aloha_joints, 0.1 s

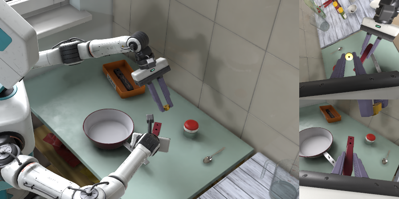R joints 102 57 -104 99 -63 40 -29, 571 -143 905, 39 65 -66, 86 -52 0, 27. L joints 99 -8 -57 43 -104 86 146, 617 -118 1042, 30 -44 -85, -95 -16 -25, 25. Torso joints 241. Base. Camera 58 -1187 2093, 32 69 -65, 93 -36 7
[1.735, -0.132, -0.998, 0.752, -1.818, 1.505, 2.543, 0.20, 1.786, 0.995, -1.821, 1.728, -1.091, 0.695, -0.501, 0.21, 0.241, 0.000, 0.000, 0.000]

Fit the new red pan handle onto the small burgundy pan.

[1.715, -0.133, -1.039, 0.833, -1.806, 1.616, 2.615, 0.00, 1.677, 0.977, -1.711, 1.595, -0.907, 0.833, -0.834, 0.00, 0.241, 0.000, 0.000, 0.000]
